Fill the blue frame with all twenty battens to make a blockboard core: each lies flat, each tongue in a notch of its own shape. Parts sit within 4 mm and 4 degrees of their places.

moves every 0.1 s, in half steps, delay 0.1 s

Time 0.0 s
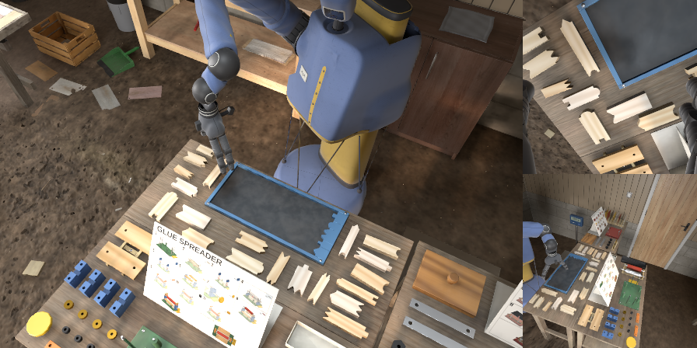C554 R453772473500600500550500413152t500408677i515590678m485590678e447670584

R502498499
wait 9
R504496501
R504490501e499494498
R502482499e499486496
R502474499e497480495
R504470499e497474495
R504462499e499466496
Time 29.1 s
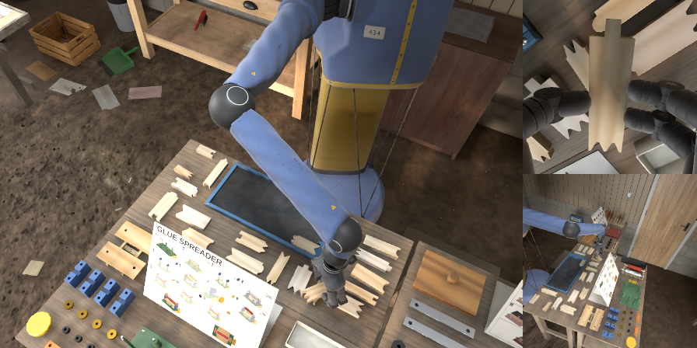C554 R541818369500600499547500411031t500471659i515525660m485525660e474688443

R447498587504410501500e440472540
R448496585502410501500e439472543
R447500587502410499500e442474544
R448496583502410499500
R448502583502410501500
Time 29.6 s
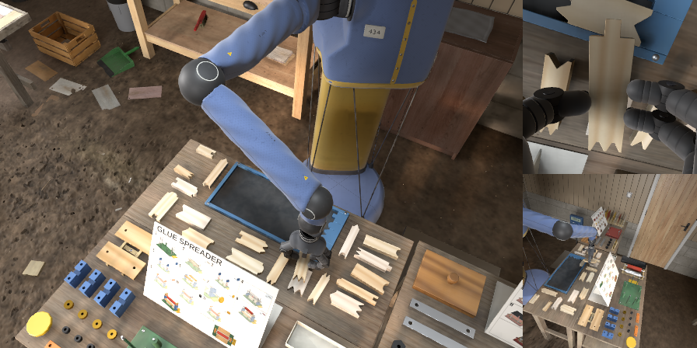C554 R525818395500600499599500488031t500471659i515525660m485525660e452677459

R448506585502410501500e447482550
R451508582502410501500e449482550
R454508577502416501500e446506554
R461508568500428500500e437542564
R465510559500440500500e445548560
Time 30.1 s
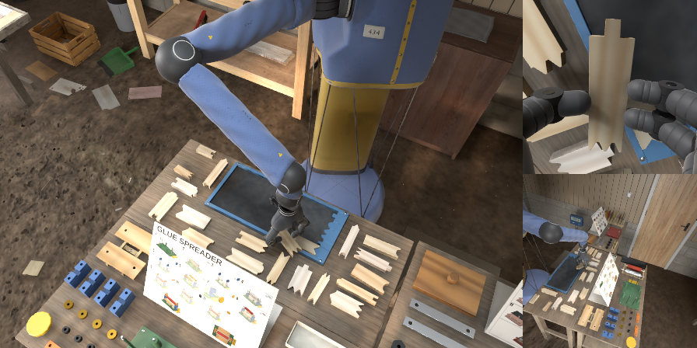C554 R511820417500600499575501566031t500471659i515525660m485525660e436678475

R474506541502456501500e461532543
R487502524502470501500e476530529
R496502515502484501500e485526519
R498498506e491518512
Re497506503
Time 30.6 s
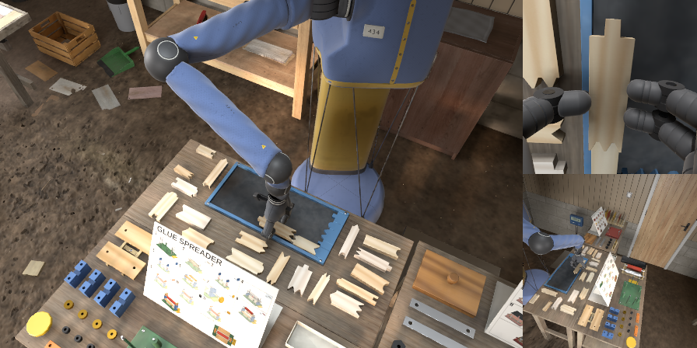C554 R505822425500600500551500586031t500471659i515525660m485525660e430684482

R501496502
hold
hold
R503500503
R503504503
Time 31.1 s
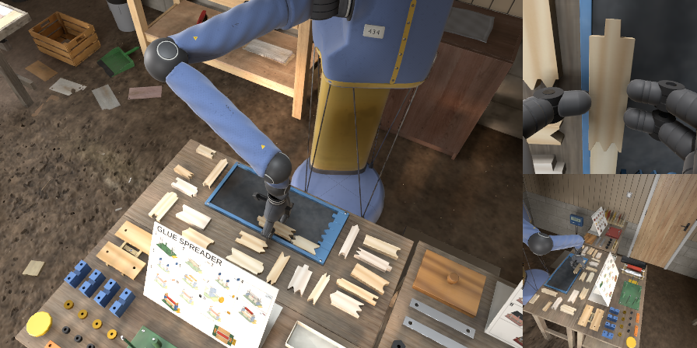C554 R505822426500600500551500586031t500471659i515525660m485525660e430684482

R503512503
R503516503498500501500
R504518501
R504518501
R507510498
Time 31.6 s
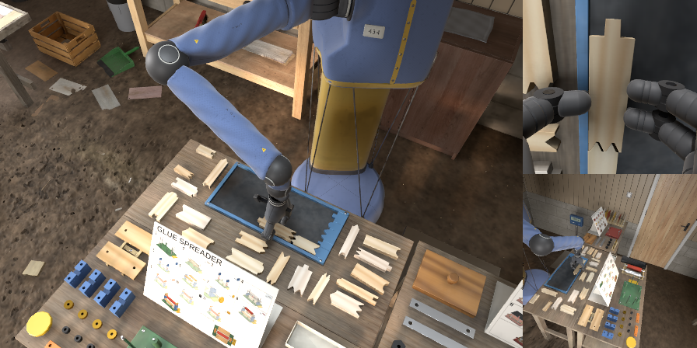C554 R506827426499600499550501586031t500471659i515525660m485525660e431687481

R510502492
R510496494
R507496498
hold
hold
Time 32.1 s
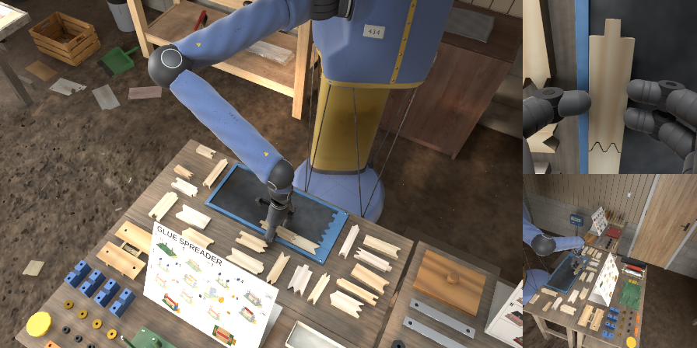C554 R507828424499600499551501586031t500471659i515525660m485525660e432688479

hold
Rt500504498i500498499m500498499
Rt500501500i500499500m500499500
Rt500498500i500502500m500502500
Rt500497500i500503500m500503500
Rt500495500i500505500m500505500
Rt500498500i500504500m500504500
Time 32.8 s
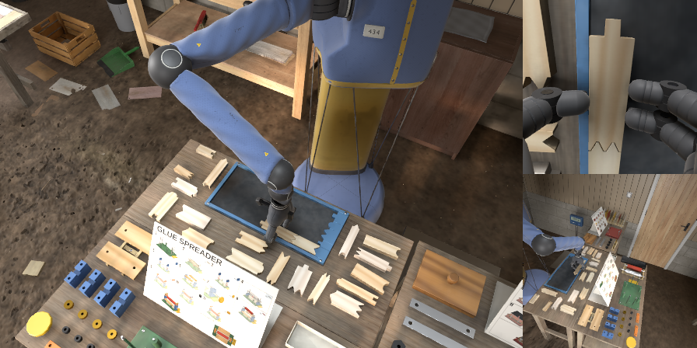C554 R507828424499600499551501586037t500468659i515528660m485528660e432688479

Ri500503500m500503500
hold
R501492502
R501484502
R499472502500502500500
R497462505500506500500
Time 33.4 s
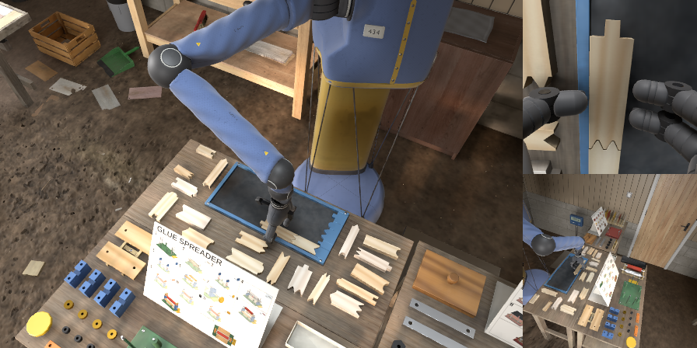C554 R507827424499600499551501586041t500467659i515530660m485530660e432687480

R482462514500522500500
R460470524500542500500e467490547
R441478536500562500500e458498563
R424488544500578500500e449508581
R417498548500586500500
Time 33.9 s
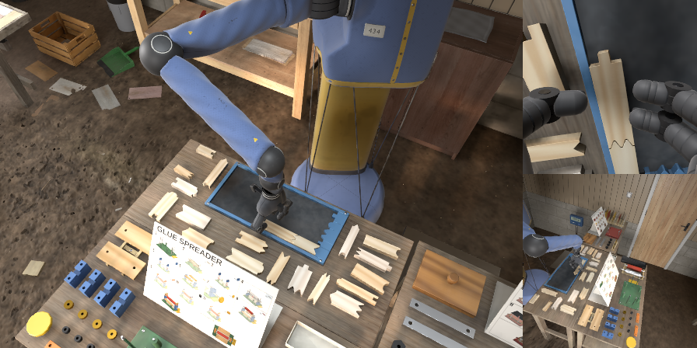C554 R496819430499600499580501560041t500467659i515531660m485530660e421685496

R414498549500590500500
R414498549502590501500
R414496549502592501500e461506591
R412498551500592500500e464502594
R412498551500592500500
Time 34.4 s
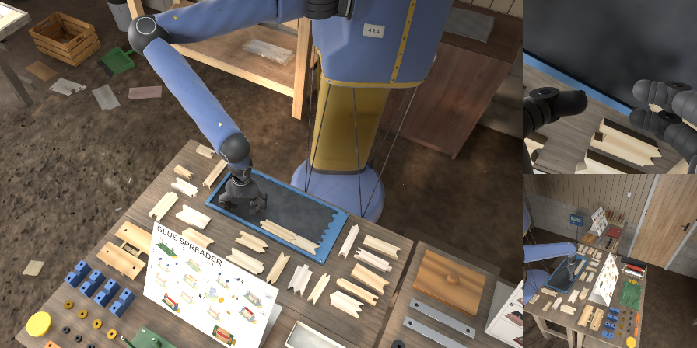C554 R471819444500600500597500476041t500467659i515531660m485531660e409687523

R412496551502590501500
R412498551501590502500
R412498549499592502500
R414500549500592500500
R414504549502590501500
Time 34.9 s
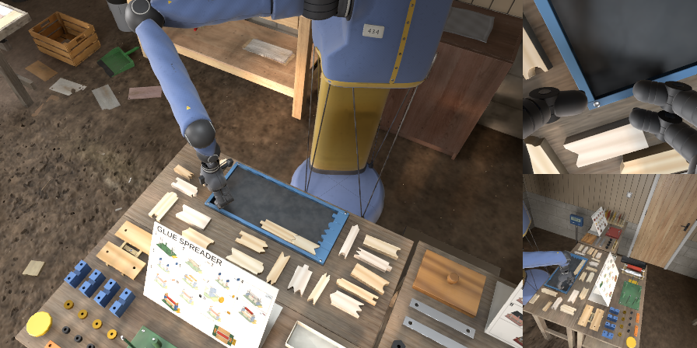C554 R446819458500600500542500409041t500467659i515531660m485531660e403690549

R414506549501588502500
R420508545499582502500
R429508541499576502500
R443506534500562500500
R460504524500544500500
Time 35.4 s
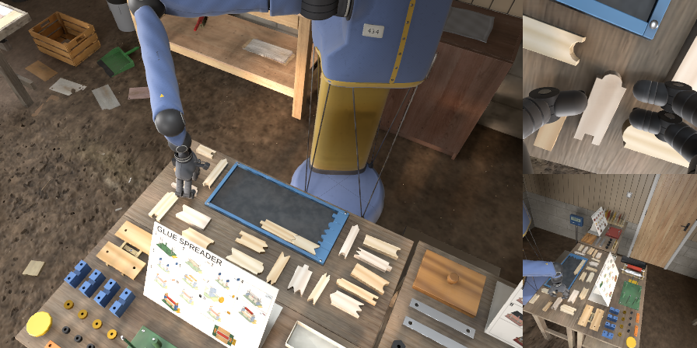C554 R425822469500600501471501404041t500467659i515531660m485531660e402691564

R475500516499528502500
R487498509499514502500
hold
R501496502500502500500
R501496502
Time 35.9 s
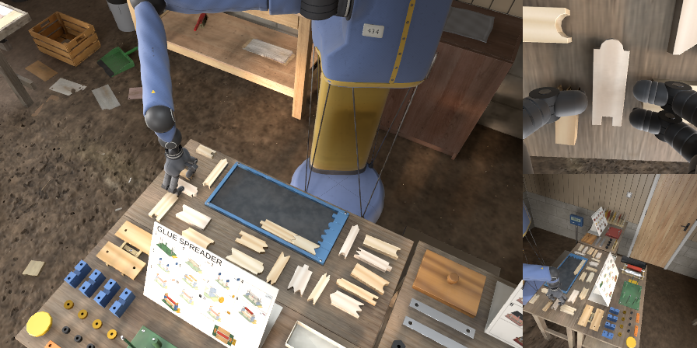C554 R418823473501600500448501415041t500467659i515531660m485531660e402691569

hold
hold
R502504501
R502512501
R503518503
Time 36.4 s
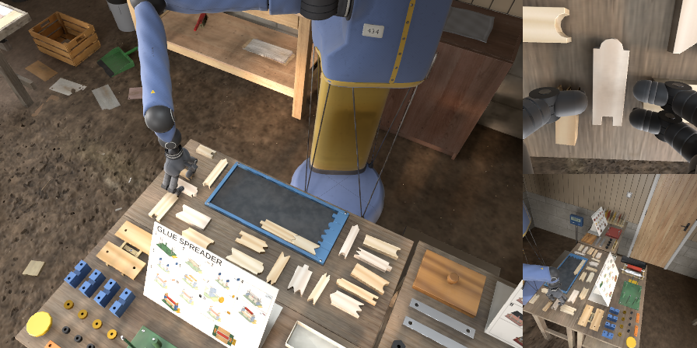C554 R418824473501600500448501415041t500467659i515531660m485531660e402691569

R503522503
R502520501
R502516501
R503508503
hold
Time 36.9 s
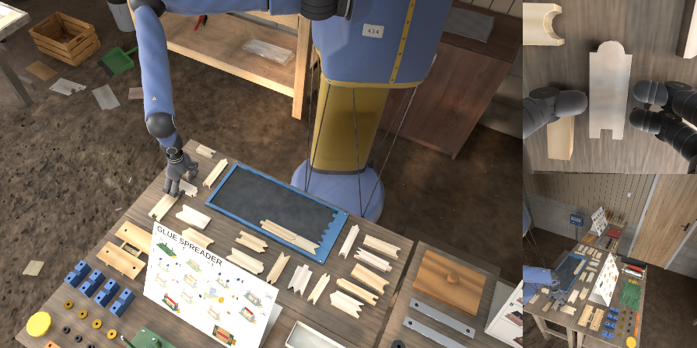C554 R418830473501600501448501415041t500467659i515531660m485531660e402691566

R501498502
hold
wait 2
Rt500507500i500495500m500495500
hold
Ri500495500m500495500
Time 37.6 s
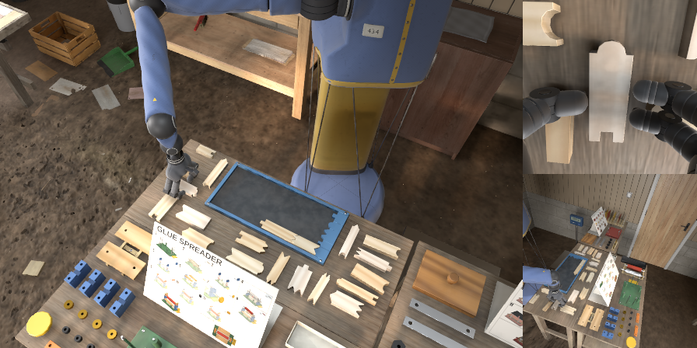C554 R418830473501600500448501415035t500471659i515528660m485528660e402691566

Rt500503500i500495500m500495500
Rt500500498i500499499m500499499
R503496503t500502497i500497498m500497498
Rt500505497i500496498m500496498
hold
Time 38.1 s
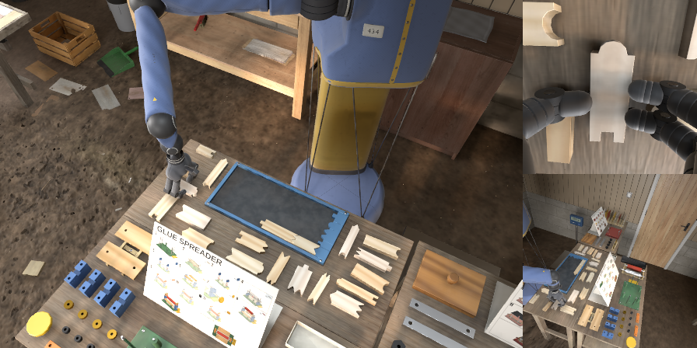C554 R418830473501600500448501415032t500472658i515526660m485526660e402691566

Rt500506498i500495499m500495499
hold
R502494501
R502490501t500507498
R501482502
R501474502
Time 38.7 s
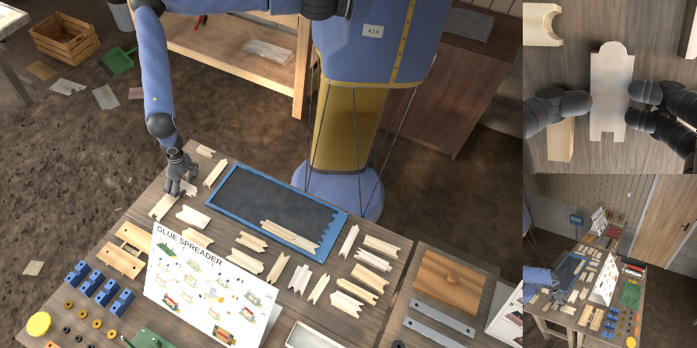C554 R418829473501600500448501415031t500472659i515526660m485526660e402691567

R504470501499496502500
R509466498499492502500
R517466492502478501500
R531468486502458501500
R545474479500438500500
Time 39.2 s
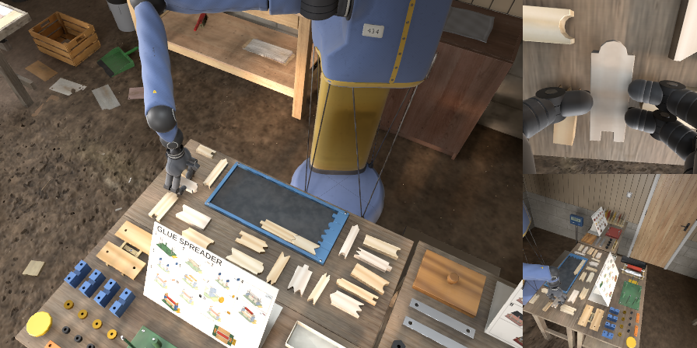C554 R420821472500600500460500408031t500472659i515526661m485526660e402691568

R555480473500422500500
R560486471500412500500
R562494469500410500500e500498446
R562496469500410500500
R564496470500408500500
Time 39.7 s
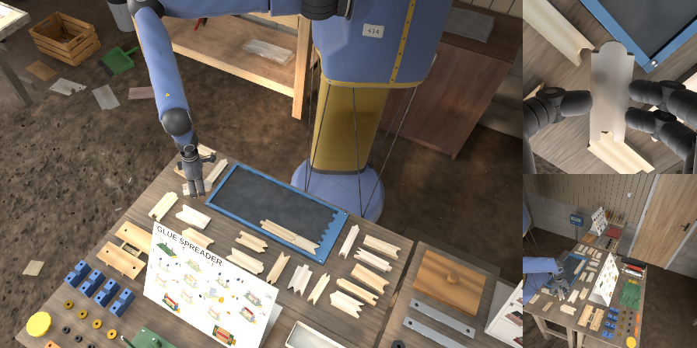C554 R436818463499600500537500407031t500472659i515526661m485526660e402690555

R562498471501410498500
R562496471501410498500
R564496472500410500500
R564496470500410500500
R562498469500408500500
